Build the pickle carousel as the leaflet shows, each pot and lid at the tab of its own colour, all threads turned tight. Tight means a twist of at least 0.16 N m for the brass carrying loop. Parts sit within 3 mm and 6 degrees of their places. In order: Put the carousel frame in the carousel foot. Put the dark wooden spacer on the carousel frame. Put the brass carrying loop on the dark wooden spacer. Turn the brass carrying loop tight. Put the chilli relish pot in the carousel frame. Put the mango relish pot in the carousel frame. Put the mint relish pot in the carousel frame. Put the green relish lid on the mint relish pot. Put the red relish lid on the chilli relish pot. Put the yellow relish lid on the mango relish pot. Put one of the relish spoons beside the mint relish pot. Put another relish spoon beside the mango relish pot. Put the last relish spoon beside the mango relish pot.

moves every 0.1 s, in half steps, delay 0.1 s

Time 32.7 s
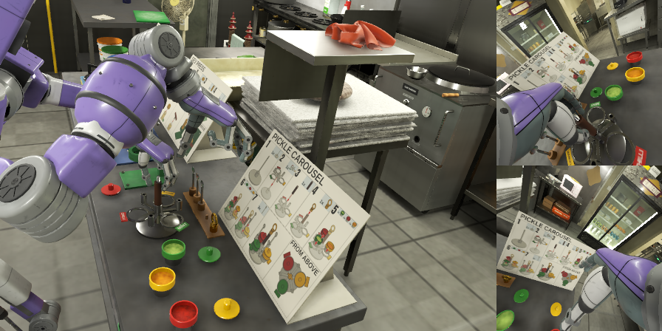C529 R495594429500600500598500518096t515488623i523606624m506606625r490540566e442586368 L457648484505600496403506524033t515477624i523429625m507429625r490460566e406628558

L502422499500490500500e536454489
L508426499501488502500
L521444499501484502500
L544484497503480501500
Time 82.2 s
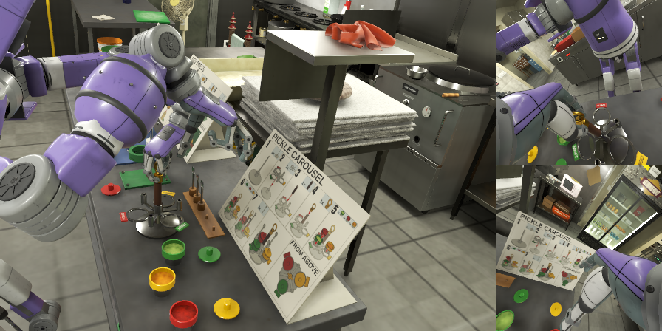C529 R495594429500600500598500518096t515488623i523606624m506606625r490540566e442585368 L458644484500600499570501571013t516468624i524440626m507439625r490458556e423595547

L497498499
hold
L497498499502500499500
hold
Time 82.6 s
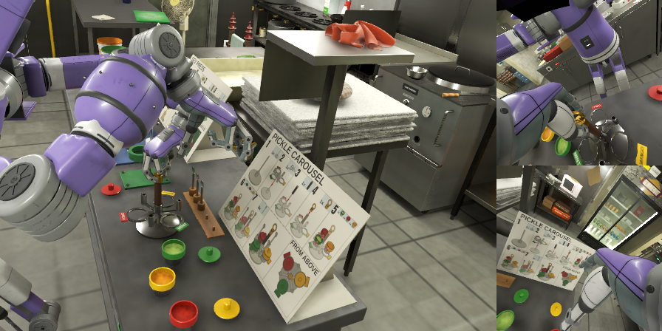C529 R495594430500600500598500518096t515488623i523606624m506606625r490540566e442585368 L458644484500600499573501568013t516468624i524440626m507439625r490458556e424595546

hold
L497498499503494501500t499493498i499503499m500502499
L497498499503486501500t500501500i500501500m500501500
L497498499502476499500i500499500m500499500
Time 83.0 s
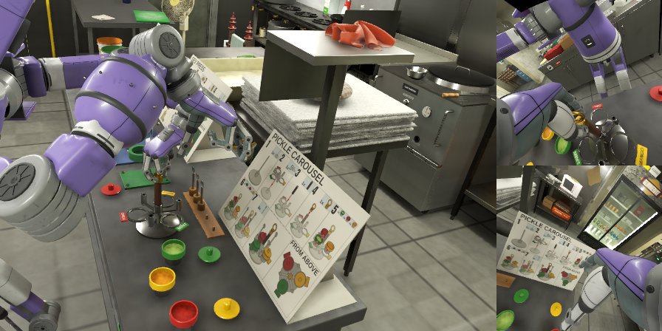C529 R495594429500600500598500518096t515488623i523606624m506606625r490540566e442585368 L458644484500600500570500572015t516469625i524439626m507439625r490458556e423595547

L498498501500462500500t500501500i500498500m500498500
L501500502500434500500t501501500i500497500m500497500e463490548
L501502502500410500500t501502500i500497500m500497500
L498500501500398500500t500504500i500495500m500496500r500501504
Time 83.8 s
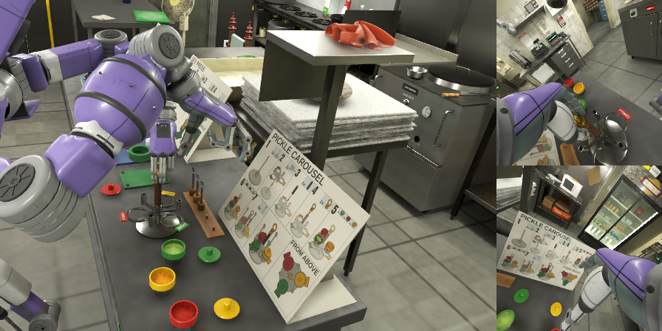C529 R495594429500600500598500518096t515488623i523606624m506606625r490540566e442586368 L458644484499600501462499592026t515474624i524433626m507433625r490460563e405585564

L500500500499422498500e483450500
L497500499498426501500r500500501e497480497
Re497496499 L497500499500418500500e514524497
L500502500500408500500
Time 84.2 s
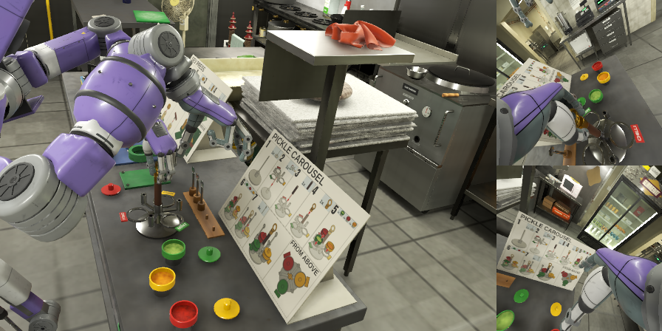C529 R495594429500600500598500518096t515488623i523606624m506606625r490540566e441585368 L457644484499600501418499557026t515474624i524433626m507433625r490460566e404582564

L504500499499400498500
L504498499500398500500
L502500499502396499500
L500500500503400501500e565480416
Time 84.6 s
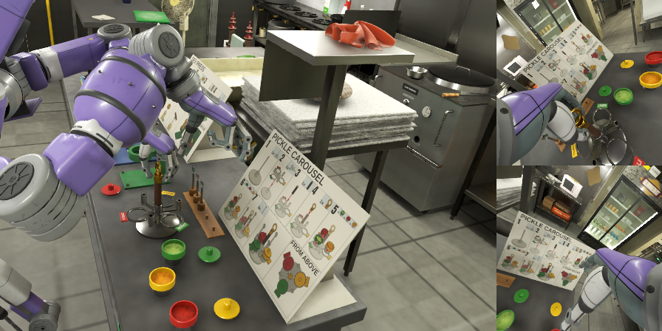C529 R495594429500600500598500518096t515488623i523606624m506606625r490540566e441585367 L458644484500600499401500485026t515474624i524433626m507433625r490460566e416582553

L500490500503430501500
L500476500502468499500e515470467
L499478503e500480489
L499490503
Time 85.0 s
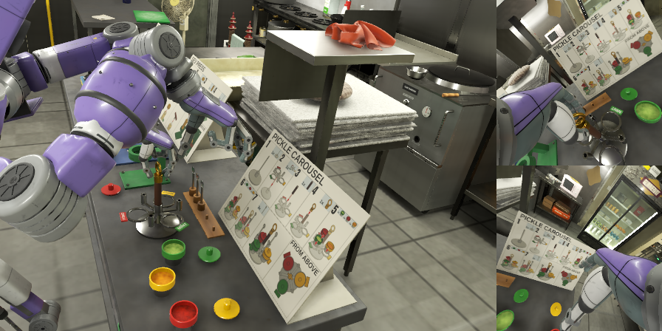C529 R495594429500600500598500518096t515488623i523606624m506606625r490540566e441585368 L458640484501600499411500454026t515474624i524433626m507433625r490460566e421577545

hold
hold
L500500500t500498500i500506499m500504500
Lt500496500m500505500
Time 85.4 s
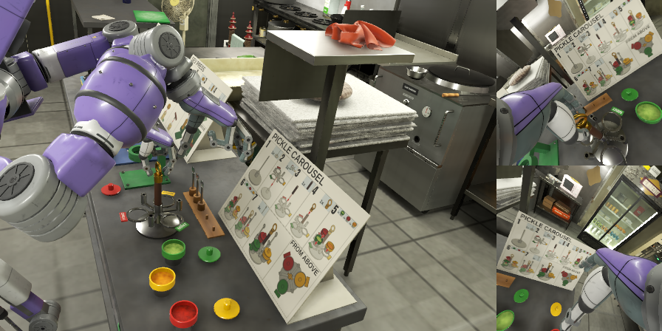C529 R495594429500600500598500518096t515488623i523606624m506606625r490540566e441585367 L458640484500600500411500455025t515474624i524434626m507434625r490460566e421577545

Li500506499m500505500
Lt500497500i500504500m500505500
Lt499497500i500503500m500505500
Li500504500m500505500
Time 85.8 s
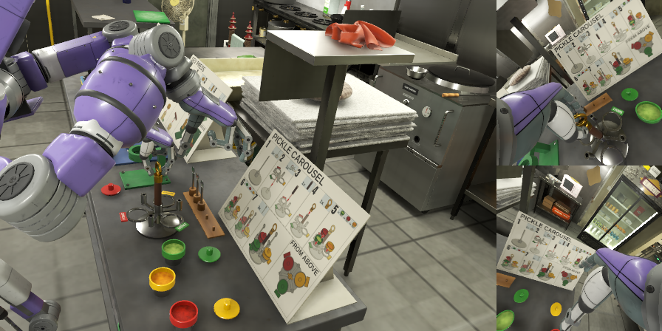C529 R495594429500600500598500518096t515488623i523606624m506606625r490540566e441585367 L458640484500600500411500455014t515469624i524440625m507439626r490460566e421577546

Lt500497500i500504500m500500499
Lt500497500i500504500m500499499
Lt500496500
Li499499500
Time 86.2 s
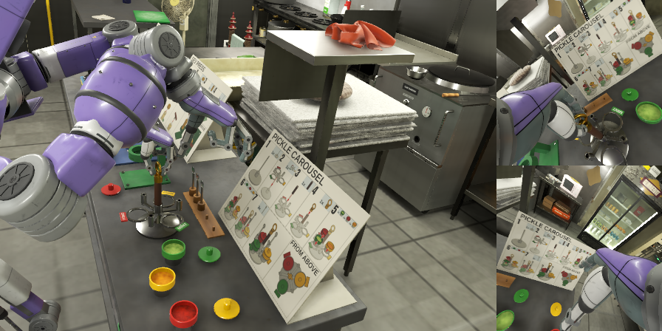C529 R495594429500600500598500518096t515488623i523606624m506606625r490540566e441585367 L458640484500600500411500455009t515466624i524443626m507439625r490460566e421577546

Lt500496500
Lt500496500
Lt500496500
Lt500496500
Lt500496500
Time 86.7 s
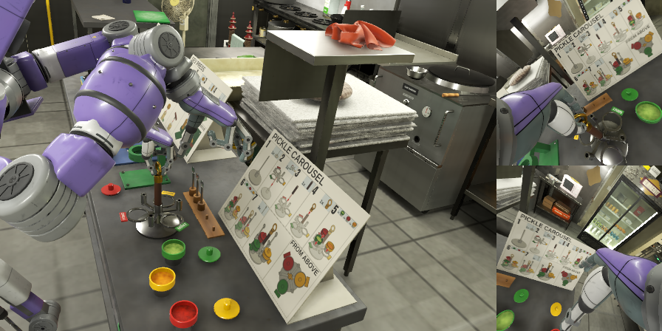C529 R495594429500600500598500518096t515488623i523606624m506606625r490540566e441585367 L458640484500600500411500455007t515462624i523442626m507439625r490460566e421577545

Lt500495500
Lt501491496i500505498m499504498
Lt503479491i498511496m499510496r500499498
Lt504469483i497517493m499516492r500500497
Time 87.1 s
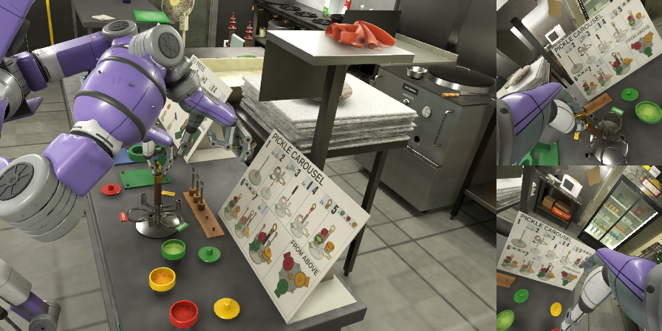C529 R495594429500600500598500518096t515488623i523606624m506606625r490540566e441585367 L457640484500600500411500455004t515460624i524442625m506439625r490460566e421577545

Lt504471485i497515494m499515493r500500497
Lt503475488i498512495m499512494r500500497
Lt503477489i498511496m499511495r500500497
Lr500500497
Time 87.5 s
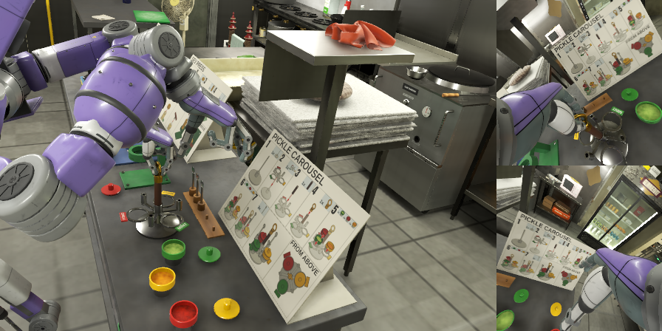C529 R495594429500600500598500518096t515488623i523606624m506606625r490540566e441585367 L458640484500600500411500455003t514460624i523444625m506439625r490460562e421577545

Lr500499497
L500500500501510502500
L500500500501540502500r500499498
L500500500500566500500
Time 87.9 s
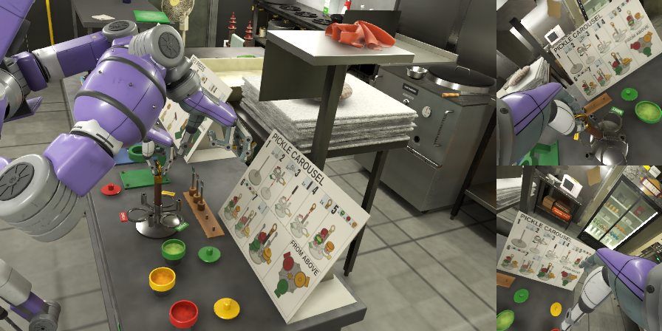C529 R495594429500600500598500518096t515488623i523606624m506606625r490540566e441585367 L458640484499600500408499461003t514460624i523444625m506439625r490459558e419577548

L498500501499578498500t504476489m500512495r500499498e451514563
L498500501499584498500t504472487i498512495m500513494
L500500500500582500500t505469484i497514494m499515493r500499499
L500500500500582500500t505468483i497515493m499516492e456514542
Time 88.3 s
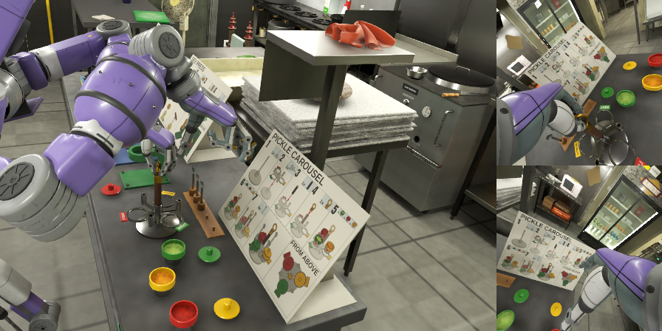C529 R495594429500600500598500518096t515488623i523606624m506606625r490540566e441585367 L458640484500600500402500518003t514460624i524444625m507439625r490458556e408581561

Re503506503 L500500500498582501500
L500502500498578501500m499516492
L499506498497558499500
L499512498499544498500
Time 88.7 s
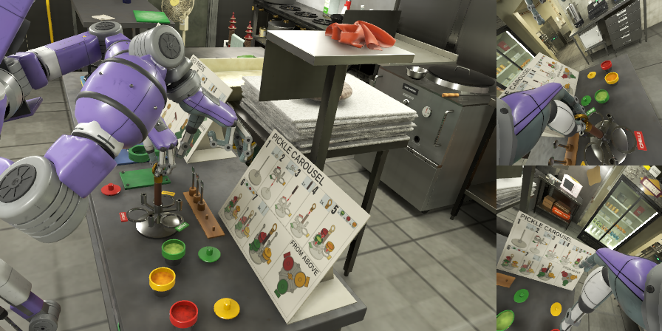C529 R495595430500600500598500518096t515488623i523606624m506606625r490540566e442586368 L458640484500600500427500568003t514460624i525445624m507439625r490457556e403584566

L499518498500538500500
L499522498501542502500
L499522498501552502500
L497522499501562502500e521526488
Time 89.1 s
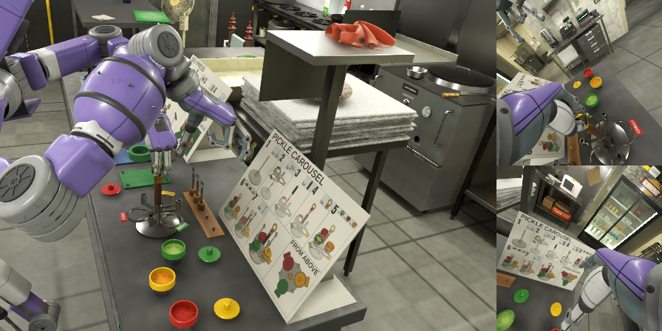C529 R494594430500600500598500518096t515488623i523606624m506606625r490540566e442586368 L458640484501600500451500587003t515461624i525445625m507440625r490457556e404587565

L497522499501562502500
L497522499501562502500
L497522499501558502500
L495522498501554502500
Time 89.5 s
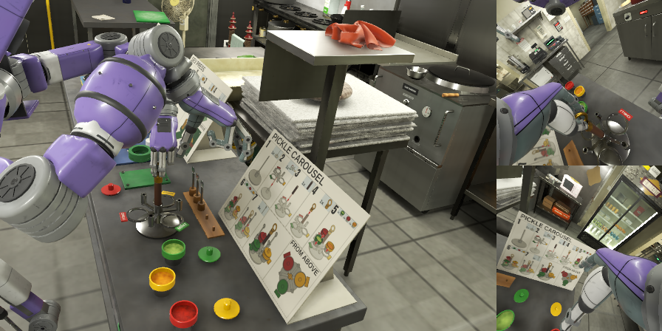C529 R494594429500600500598500518096t515488623i523606624m506606625r490540566e442586368 L458640484501600500492500600004t519461624i525443625m506442624r490457556e410591562

L495522498501552502500
L494522500499548503500e527516475
L494522500499546503500t498466482m499506497
L494522500501542502500
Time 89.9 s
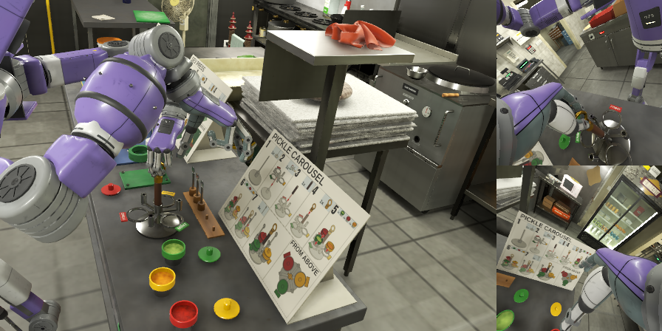C529 R495594429500600500598500518096t515488623i523606624m506606625r490540566e442586368 L459640484501600499525500597001t523461624i525439626m506451620r490457556e416593556

L492522501501530502500
L492522501501516502500
L492522501501510502500
hold
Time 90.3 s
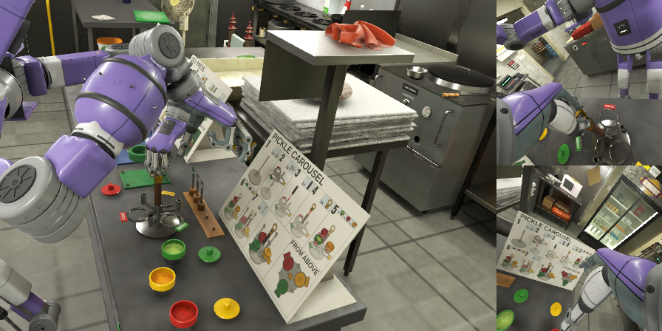C529 R495594429500600500598500518096t515488623i523606624m506606625r490540566e442586368 L459640484501600500540500591000t525460624i525437627m505453619r490457556e418594554

hold
L492522501501490504500t496469485i495521492m501500500
L492520501500476504500t496483492i496513495m501493503r500501503
L492516501499470503500t492504499i499500498m501484505r500503506
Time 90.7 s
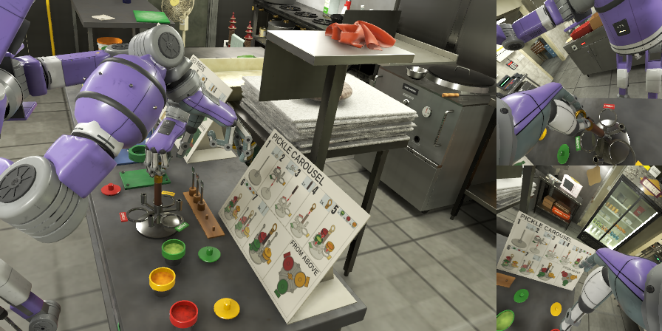C529 R495594429500600500598500518096t515488623i523606624m506606625r490540566e442586368 L459640484501600501535499594001t524460624i524437626m506451619r490457556e416594556

L494512500499470503500t491517501i500492499m500484505r500502507e477494524
L495508498499470503500t493518501i500492500m500484504r500501507e478490521
L497502499501468502500t494519501i500493500m500486503e478494521
L500494500500466500500i500498500m500493501
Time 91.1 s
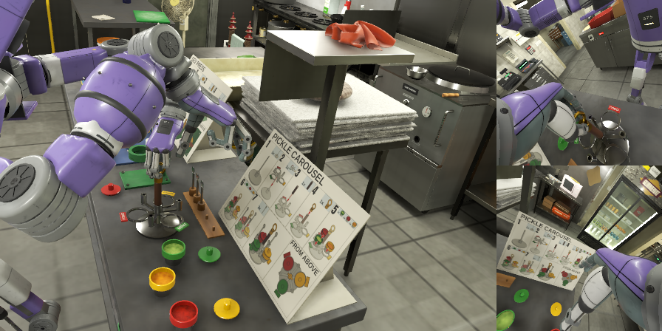C529 R494594429500600500598500518096t515488623i523606624m506606625r490540566e442586368 L457641484500600500513500599028t515475624i524430625m506433625r490460565e412592560

L500488500500468500500t500501500m500499500
L498492501498480501500t501497500
hold
L500502500500500500500
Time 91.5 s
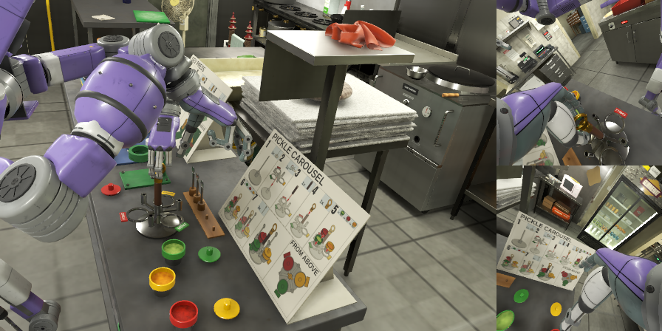C529 R494594429500600500598500518096t515488623i523606624m506606625r490540566e442586368 L457639484500600500494500600034t515478624i524429625m506429625r490460566e409591562

hold
R499508498t500503501i500494501m500497500 L500496500
R496542482504508499500t500508501i500489501m500492500 L500478500
R492578467508516499500t500512501i501487501m500488500 L500458500
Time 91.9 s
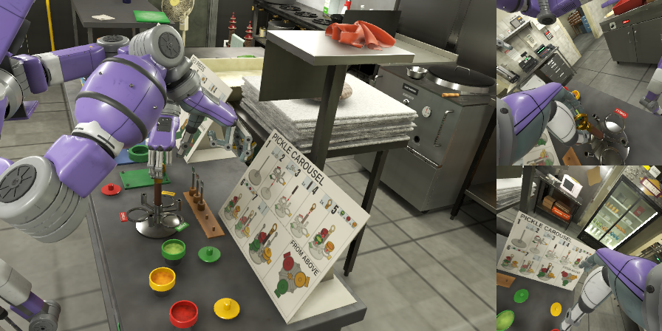C529 R494596429500600500598500518096t515489623i523601625m506605625r490540566e441588366 L458638484500600500495500600033t515477624i524429625m506430625r490460566e409590562

R490596457510518498500t500512500i501495500m500488500 L499444498500496500500e497466497
R488598457508518499500t500504500i500496500m500495500 L501438502500492500500
R489600459508518499500t500501500i500499500 L508448521500482500500
R490598461510518498500t500501500i500498500m500498500 L515466541500472500500
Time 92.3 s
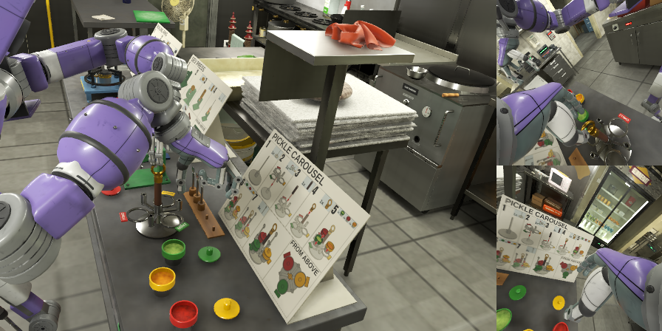C529 R492616420502600506600498504077t515501624i524592626m506593625r490540566e432599354 L458626484500600500490500600033t515477624i524429625m506430625r490460566e407584563

R490596461510518498500 L523492562500466500500
R489596459508518499500 L527512573500464500500
R490596461507518497500 L529522577500464500500
R490596461507518497500 L529522579500464500500e462508525
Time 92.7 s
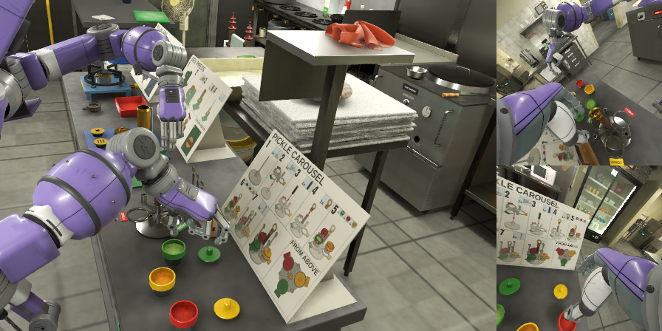C529 R490637412504599513600497491074t515502624i524591626m506591625r490540566e421605345 L463625498500600500465501594033t515477624i524429625m506430625r490460566e399586569

R489598459508518499500 L530522581500462500500e462506523
R489598459510518498500 L530520581500462500500e467506519
R491588469508514499500 L529522579500462500500
R495570481504508499500 L529522579502464499500
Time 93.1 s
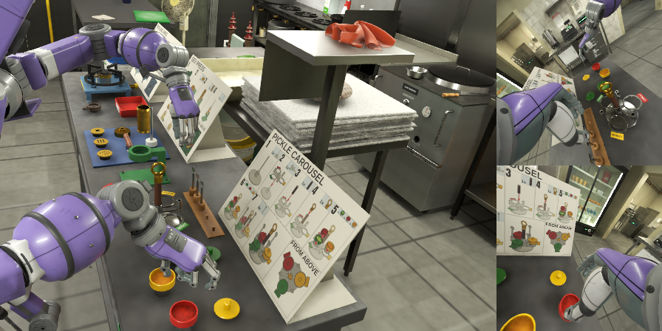C529 R488658404507598519597497477073t515502624i524591626m506591625r490540566e413609340 L469630515500600499440501580033t515477624i524429625m506430625r490460566e392587573

R499540492 L529522579502464499500
R499516498500502500500 L528520575500466500500
L517512545500478500500
L506504515
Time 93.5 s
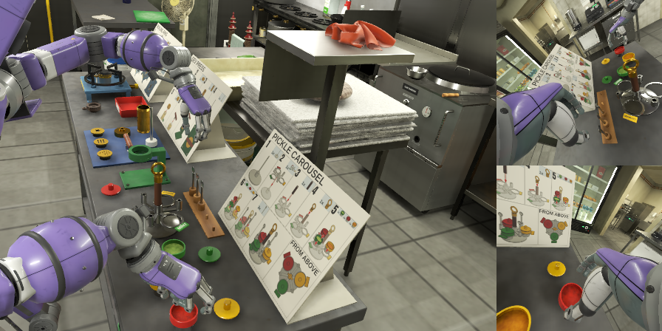C529 R488665402508598519597497475073t515502624i524591626m506591625r490540566e412610340 L475634531500600499422501563033t515477624i524429625m506430625r490460566e388589575

hold
hold
hold
R500520500
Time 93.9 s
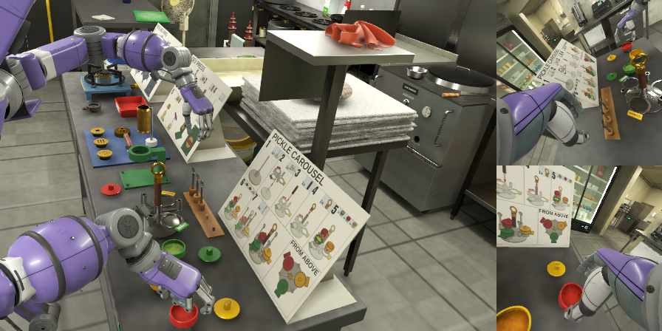C529 R488665402508598519597497475073t515502624i524591626m506591625r490540566e412610340 L475634532500600499421501562033t515477624i524429625m506430625r490460566e388589575

R500538500
R498548501e503508503
R500542500
R500526500
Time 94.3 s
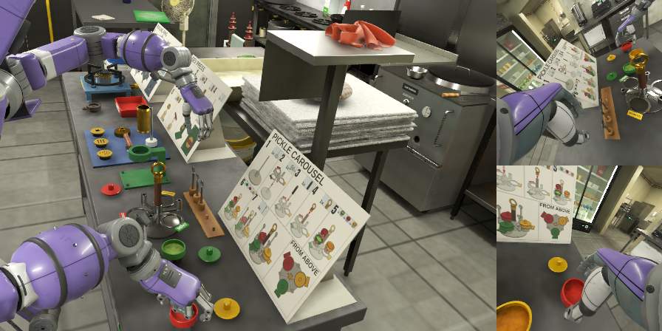C529 R488673402508598519597497475073t515502624i524591626m506591625r490540566e413612341 L475634532500600500421501562033t515477624i524429625m506430625r490460566e388589575

hold
hold
hold
Rt500506500i500495500m500494500
Rt500512500i500489500m500489500
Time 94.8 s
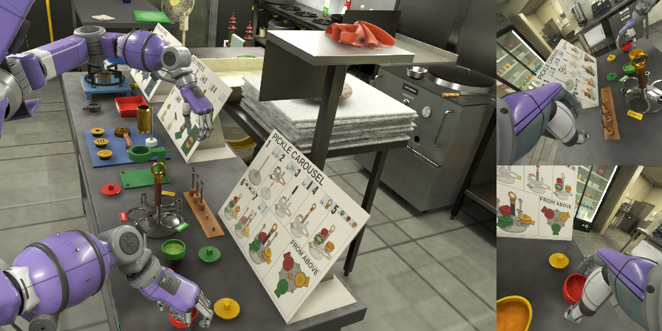C529 R488675402508598519597497475071t515504624i524589626m506589625r490540566e413613341 L475634532500600500421501562033t515477624i524429625m506430625r490460566e388589575

Rt500512500i500489500m500488500
Rt500503500i500499500m500499500
Rt500505500i500499500m500498500r500500498
Rt500510499i499497500m500496499r500500497
Rt500511499r500500497
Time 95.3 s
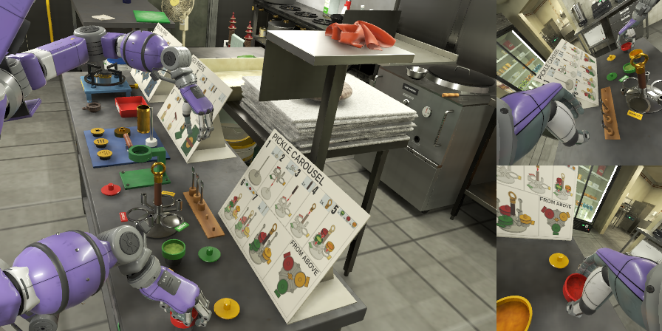C529 R488675402508598519597497475053t515513624i524581626m506582626r490540564e413613341 L475634532500600500421501562033t515477624i524429625m506430625r490460566e388589575

Rt500512499i499494500m500493499r500500497
Ri500494499m500492499r500500497
Rr500500497
Rr500500497
R500492500r500501497
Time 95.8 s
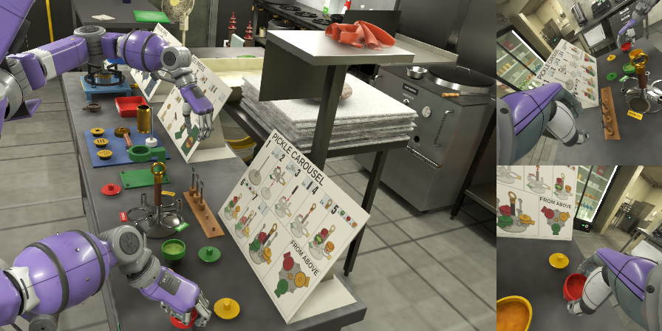C529 R488675402508598519597497475052t515514624i524580625m506581625r490540560e413613341 L475634532500600500421501562033t515477624i524429625m506430625r490460566e388589575

R500478500500502500500
R497466499500510500500
R493460498500520500500r500501498
R489460498500528500500
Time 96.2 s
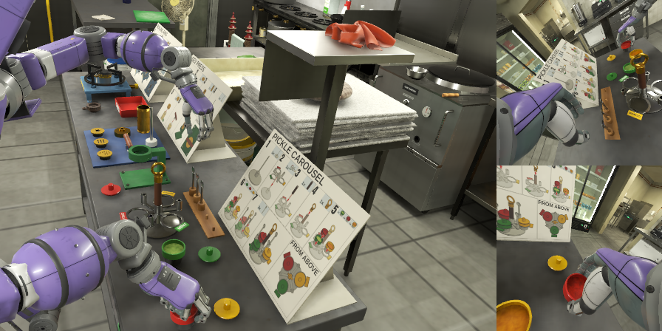C529 R487670402509598519595497470052t515514624i524580625m506581626r490541558e413611341 L475634532500600500421501562033t515477624i524429625m506430625r490460566e388589575

R489460498500532500500
R489460500500532500500
R489460500500534500500
R489460500498534501500
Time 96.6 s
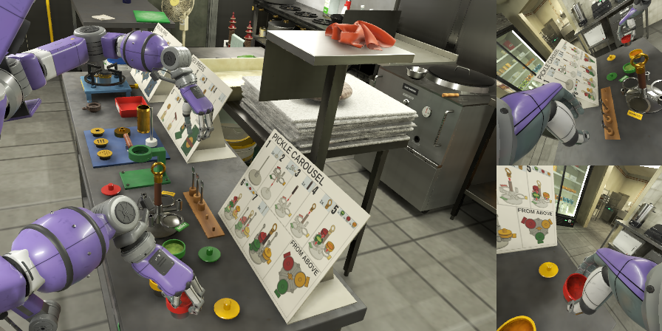C529 R485661402514598517585497448052t515513624i524580625m506581626r490542556e417611343 L475634532500600500421500562033t515477624i524429625m506430625r490460566e388589575

R489462500498532501500
R489460500500534500500
R489462498500534500500
R491470499498526501500
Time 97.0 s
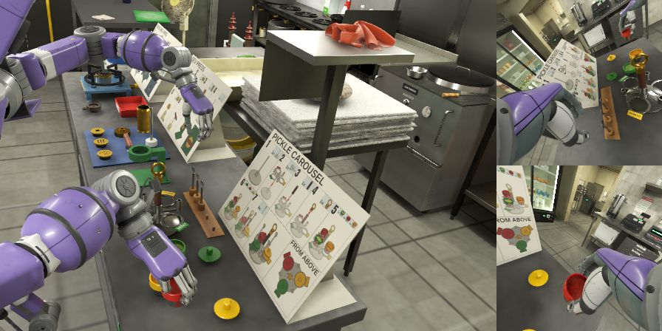C529 R483653401518598513570497428052t515514624i524580625m506581626r490542556e422611347 L475634532500600500421500562033t515477624i524429625m506430625r490460566e388589575

hold
R500496500t502512499r500501500
hold
hold
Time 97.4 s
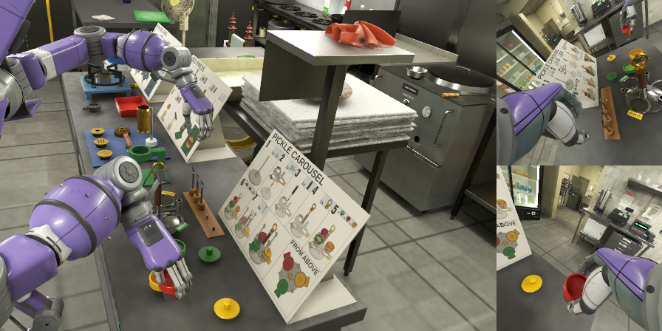C529 R482650401518598510563496423052t516513625i524580625m506580626r490543556e424612348 L475634532500600500421501562033t515477624i524429625m506430625r490460566e388589575

B498502505
B492507518
B484513535
R495496504500500500500t499512499 B476519551
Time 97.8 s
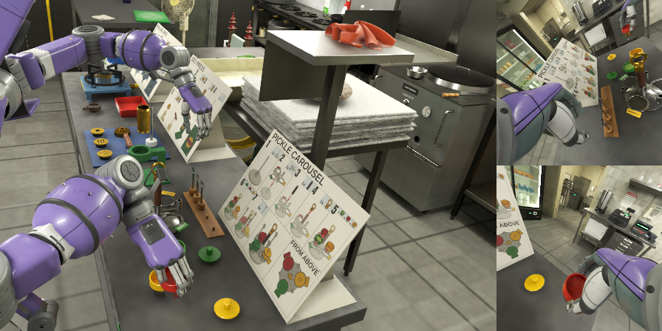C529 R482650406518598511566497425052t516513625i524580625m506580626r490543556e426611354 L471635537500600500419500559033t515477624i524429625m506430625r490460566e378589579

R493496505 B472523560
B471524562
B475521555
B480516543
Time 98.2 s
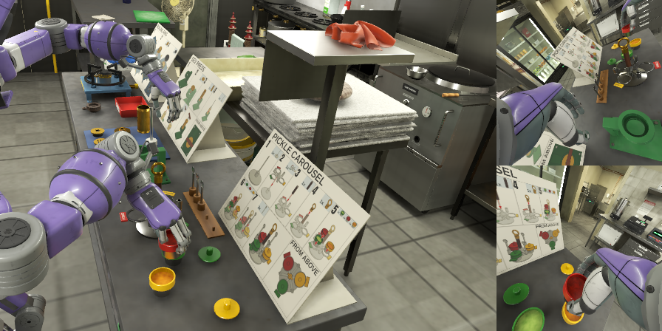C529 R473649438516598514578496438052t515513625i524580625m506580626r490543556e428612376 L439634564501600499410501544033t515477624i524429625m506430625r490460566e342589588

B488510526
hold
hold
hold
